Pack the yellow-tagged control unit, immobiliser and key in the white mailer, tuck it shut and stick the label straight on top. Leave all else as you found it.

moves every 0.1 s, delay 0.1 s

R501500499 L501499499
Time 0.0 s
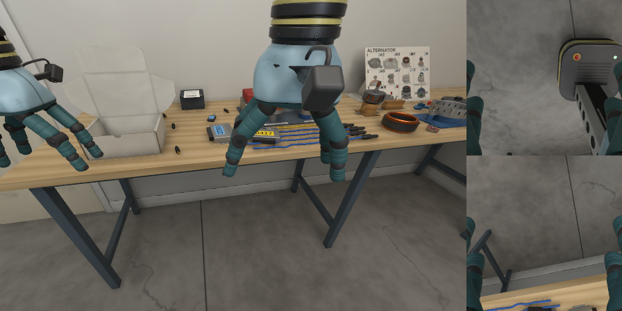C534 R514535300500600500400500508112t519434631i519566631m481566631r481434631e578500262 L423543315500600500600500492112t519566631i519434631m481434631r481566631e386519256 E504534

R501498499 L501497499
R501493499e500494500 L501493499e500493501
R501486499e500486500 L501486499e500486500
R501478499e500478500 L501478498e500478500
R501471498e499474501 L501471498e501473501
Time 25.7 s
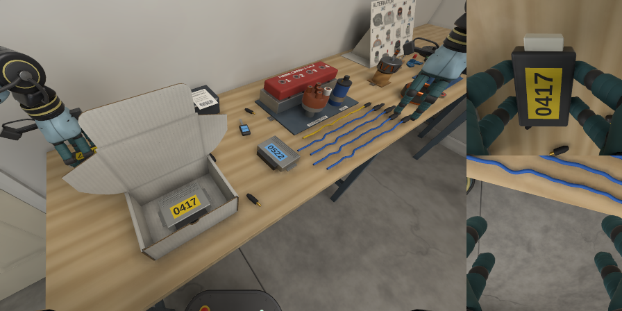C550 R617572356500600500568500573095t519444631i519556631m481556631r481445631e602527281 L405592330500600500449500586042t519528630i519471631m481471631r481529631e376540259 E500550

B500498511
B499496519
Lt500481495i500533487 B499494526
B499493534
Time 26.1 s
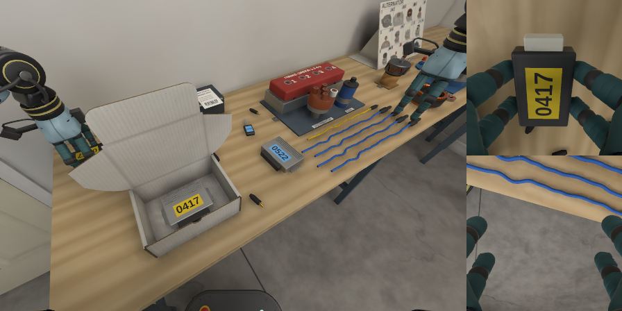C550 R617572356500600500568500573095t519444631i519556631m481556631r481445631e602527281 L405592330500600500449500586042t519528631i519471631m481471631r481529631e376540259 E500550

B499492541
B499491548
B499489554
B499488560
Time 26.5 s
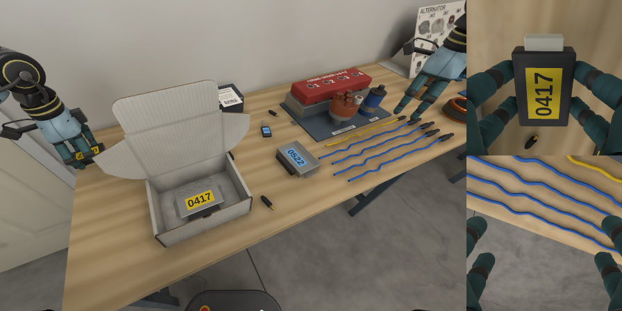C550 R617572356500600500568500573095t519444631i519556631m481556631r481445631e602527281 L405592330500600500449500586042t519528631i519471631m481471631r481529631e376540259 E500550

B499486566
B499485571
B499485575
B499485578
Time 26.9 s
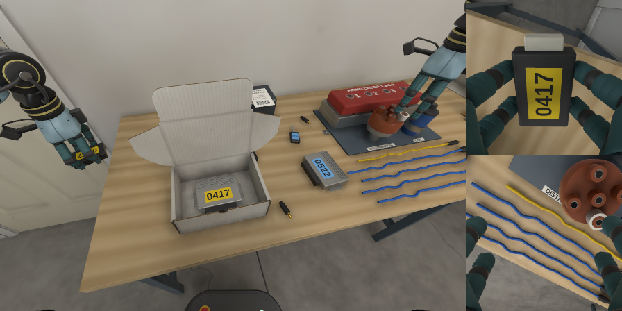C550 R617572356500600500568500573095t519444631i519556631m481556631r481445631e602527281 L405592330500600500449500586042t519528631i519471631m481471631r481529631e376540259 E500550

B499484581
B499483583
B499482585
B499482586
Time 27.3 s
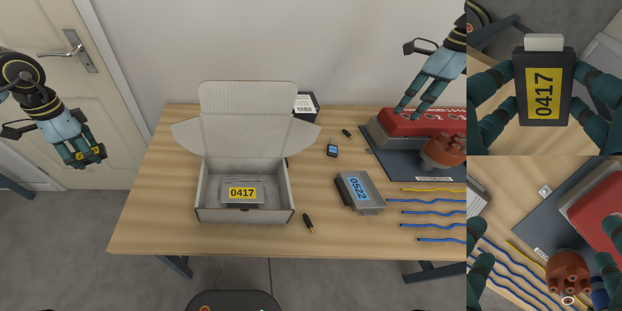C550 R617572356500600500568500573095t519444631i519556631m481556631r481445631e602527281 L405592330500600500449500586042t519528631i519471631m481471631r481529631e376540259 E500550

B499483586
B499483585
B499483584
B499483582
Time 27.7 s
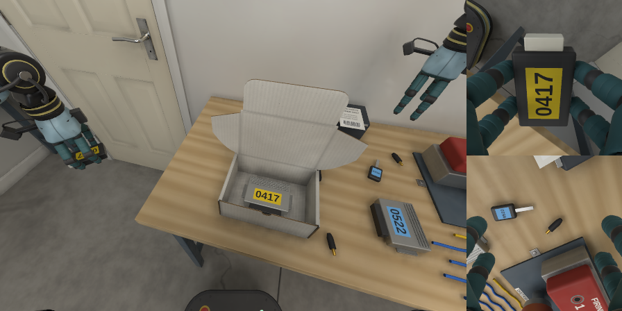C550 R617572356500600500568500573095t519444631i519556631m481556631r481445631e602527281 L405592330500600500449500586042t519528631i519471631m481471631r481529631e376540259 E500550

B499484578
B499485575
B499486571
B499487566
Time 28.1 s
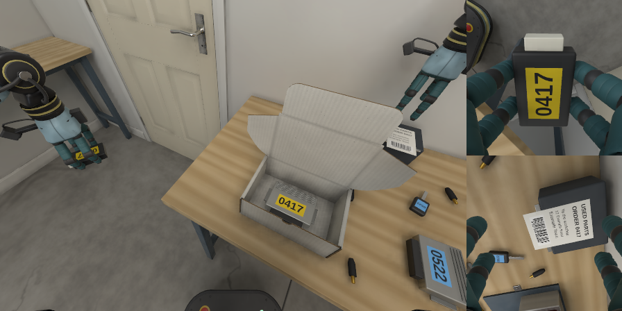C550 R617572356500600500568500573095t519444631i519556631m481556631r481445631e602527281 L405592330500600500449500586042t519528631i519471631m481471631r481529631e376540259 E500550

B499488560
B499489555
B499490549
B499492542
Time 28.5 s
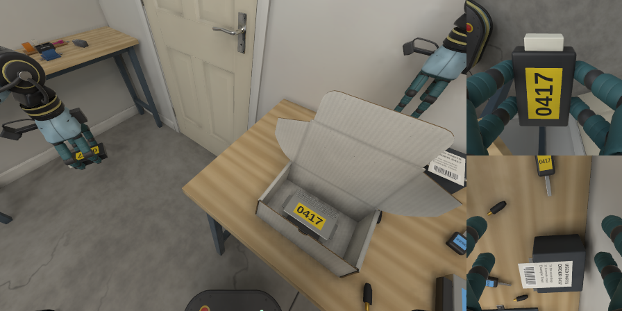C550 R617572356500600500568500573095t519444631i519556631m481556631r481445631e602527281 L405592330500600500449500586042t519528631i519471631m481471631r481529631e376540259 E500550

B499493534
B499494526
B499496519
B500498512
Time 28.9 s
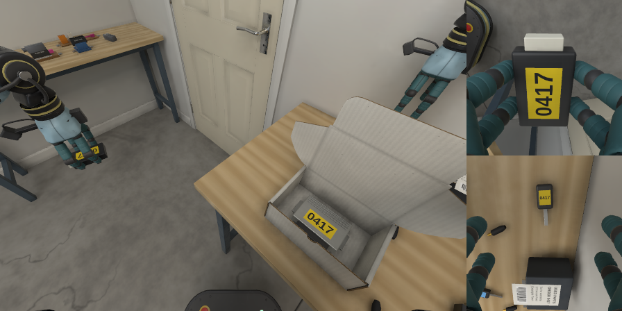C550 R617572356500600500568500573095t519444631i519556631m481556631r481445631e602527281 L405592330500600500449500586042t519528631i519471631m481471631r481529631e376540259 E500550

hold
hold
hold
hold
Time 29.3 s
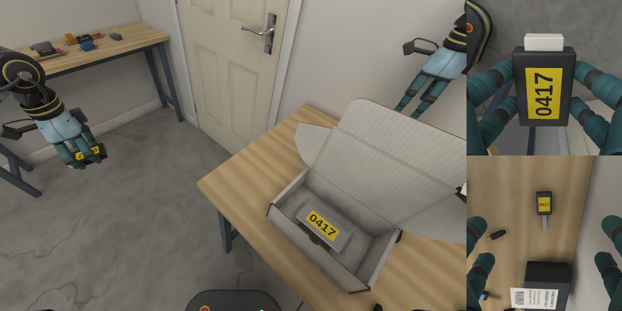C550 R617572356500600500568500573095t519444631i519556631m481556631r481445631e602527281 L405592330500600500449500586042t519528631i519471631m481471631r481529631e376540259 E500550

R501508497t500502500i500497500m500497500r500502500 L513498500500495500500
R502518496t500504500i500495500m500495500r500505500 L526496502500489500500
R503531496t500504500i500495500m500495500r500505500e512516495 L544494505500482500500
R505540495500499500500t500504500i500495500m500495500r500505500e513518495 L557493507500477500500
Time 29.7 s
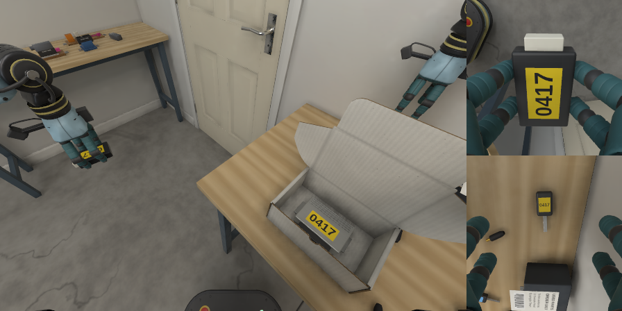C550 R617577356501600500568500573088t519448631i519552631m481552631r481448631e605529280 L412592331500600500441500581042t519528631i519471631m481471631r481529631e378539262 E500550

R506546494t500504500i500495500m500494500r500505500 L567492509500473500500
R506550493t500504500i500494500m500494500r500505500 L572492509500470500500
R505551493500499501500t500504500i500494500m500494500r500505500 L574491509501469499500e534479540
R505549494t500504500i500494500m500494500r500505500 L575491508501469499500
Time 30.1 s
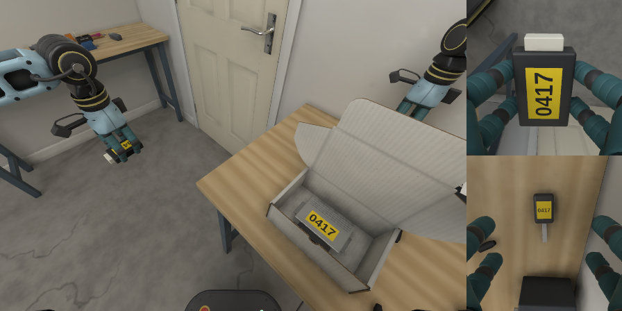C550 R619593354501600500567500574077t519452631i519546631m481546631r481453631e609535278 L434589334499600500418499557042t519528631i519471631m481471631r481529631e386533275 E500550

R504543495t500504500i500495500m500494500r500505500 L575491508501469499500
R503537495501499500500t500505500i500495500m500495500r500505500 L574491509500469499500
R502530496t500505500i500495500m500495500r500505500 L572491508500470499500
R501526497t500505500i500495500m500495500r500505500 L568492508500472499500
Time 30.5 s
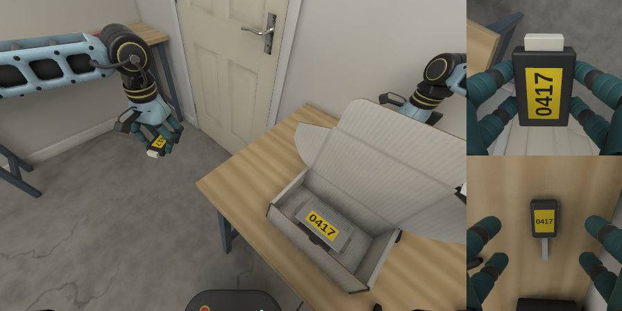C550 R620607353500600500567500574066t519458631i519540631m481540631r481459631e610541277 L459586337499600499403499525042t519528631i519471631m481471631r481529631e401527287 E500550

R499524498t500505500i500495500m500495500r500505500 L557493506501477499500
R499523499t500505500i500495500m500495500r500505500 L545494505501482499500
R499521499t500505500i500495500m500495500r500505500 L527496503501489498500
R498518499t500505500i500495500m500495500r500505500
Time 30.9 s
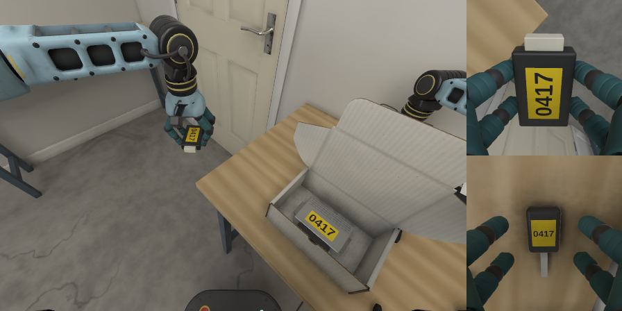C550 R620615353500600500567500575054t519464631i519535631m481534631r481465631e610544278 L475585339499600500400499503042t519528631i519471631m481471631r481529631e414524293 E500550

R498511499t500505500i500495500m500495500r500505500 L503499500
R498506498t500505500i500495500m500495500r500505500
Rt500505500i500495500m500495500r500505500
Rt500505500i500495500m500495500r500505500
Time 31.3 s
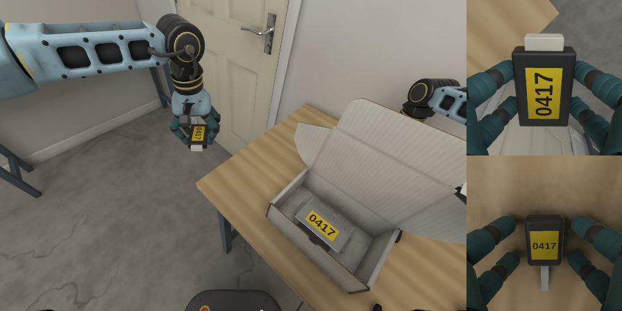C550 R620618353500600500567500575043t519470631i519529631m481529631r481470631e610545278 L476585339500600500400500501042t519528631i519471631m481471631r481529631e414524294 E500550

R500500499t500505500i500495500m500495500r500505500
Rt500506500i500495500m500495500r500505500
Rt500506500i500495500m500495500r500505500
Rt500506500i500495500m500495500r500505500
